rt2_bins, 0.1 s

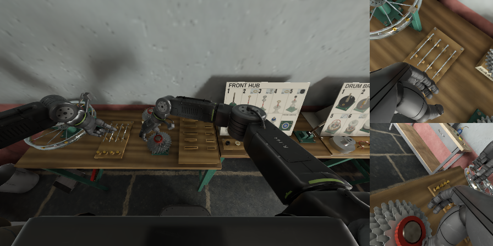R 449 165 954, 0 0 -100, -33 94 0, 46, tips 3 14 104, 20 73 105, 5 72 105, -8 34 55, -18 32 50. L 445 328 1021, 7 -70 -71, -28 -70 66, 18, tips 12 -24 105, 20 -54 105, 5 -55 105, -8 -34 56, -18 -32 50. Base. Head 0 52. Camera 130 5 1476, 61 0 -79, 0 -100 0

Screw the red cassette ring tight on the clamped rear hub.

0 126 123 128 128 128 128 62 129 127 128 128 128 128 128 128 128 128 128 128 128 128 128 128 128 128 128 128 128 199 128 128 128 128 128 128 128 128 128 128 128 128 128 128 128 128 128 128 128 128
